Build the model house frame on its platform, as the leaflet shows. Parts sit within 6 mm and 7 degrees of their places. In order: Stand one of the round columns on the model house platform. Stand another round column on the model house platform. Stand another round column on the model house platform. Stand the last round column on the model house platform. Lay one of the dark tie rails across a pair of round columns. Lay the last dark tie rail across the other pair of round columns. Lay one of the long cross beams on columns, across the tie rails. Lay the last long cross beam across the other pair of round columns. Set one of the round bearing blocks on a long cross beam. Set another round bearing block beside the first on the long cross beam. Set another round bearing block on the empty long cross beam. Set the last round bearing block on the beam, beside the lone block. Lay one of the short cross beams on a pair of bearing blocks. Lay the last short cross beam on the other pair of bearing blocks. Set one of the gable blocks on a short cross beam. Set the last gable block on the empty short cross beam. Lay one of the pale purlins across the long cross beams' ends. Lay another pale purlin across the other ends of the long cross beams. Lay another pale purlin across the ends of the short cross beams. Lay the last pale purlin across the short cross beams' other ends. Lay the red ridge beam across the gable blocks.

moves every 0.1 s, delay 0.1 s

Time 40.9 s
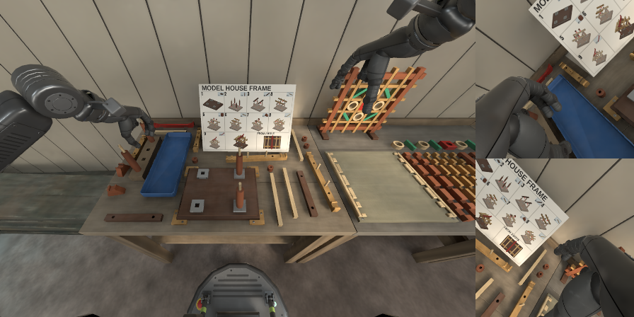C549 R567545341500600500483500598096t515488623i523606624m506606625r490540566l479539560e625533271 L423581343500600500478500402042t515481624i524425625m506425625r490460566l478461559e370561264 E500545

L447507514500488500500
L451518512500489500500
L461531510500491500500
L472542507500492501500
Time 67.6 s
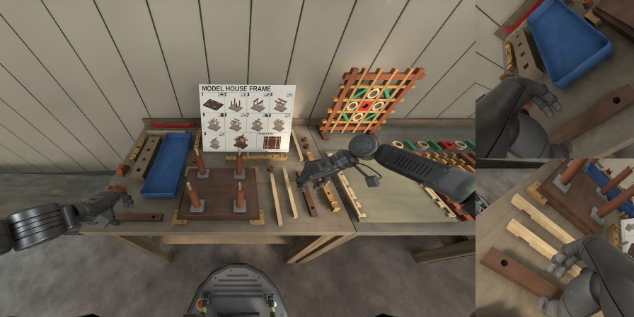C548 R568631328500600500400500498032t515523624i524570625m506571625r490540566l478539560e628564267 L405628303500600500500500400042t515482625i524425625m507425625r490460566l479461559e363540224 E500545

R500516501
R500512500
R500506500
R500503500
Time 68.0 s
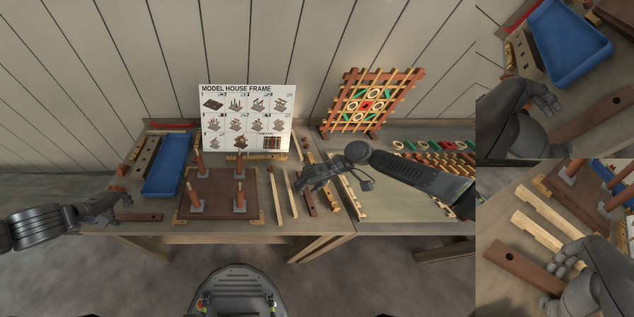C548 R568636328500600499400500498032t515523624i524570625m506571625r490540566l478539560e627566268 L405628302499600500500500400042t515482625i524425625m507425625r490460566l479461559e363540224 E500545

hold
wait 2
Rt500504500i500496500m500496500
hold
Ri500496500m500496500
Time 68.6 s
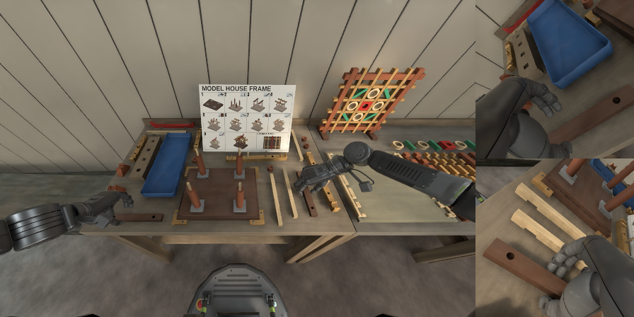C548 R568637328500600500400500498031t515524624i524570625m506570625r490540566l478539560e627567268 L405628303499600500500500400042t515482625i524425625m507425625r490460566l479461559e363540224 E500545

Rt500503500i500496500m500496500
Rt500503500i500496500m500496500
Ri500495500m500496500
Rt499500500i500499500m501500500
